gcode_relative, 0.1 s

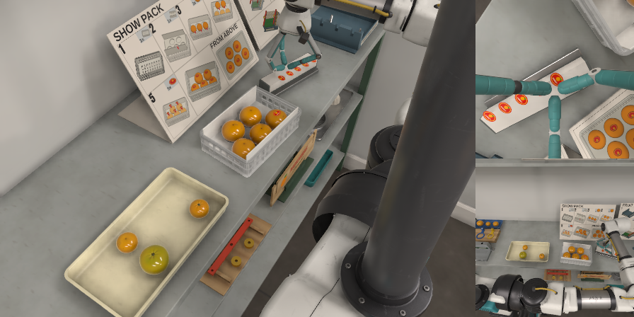R 476 -586 905, 6 2 -100, 95 31 6, 9, tips 0 -11 167, 10 5 168, -9 5 167. Base. Camera 15 230 1628, 39 -52 -76, -79 -61 1

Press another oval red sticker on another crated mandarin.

G91 G1 X-0.4 Y0.3 Z-4.4 A0.1 B0.1 C0.1 S9.1
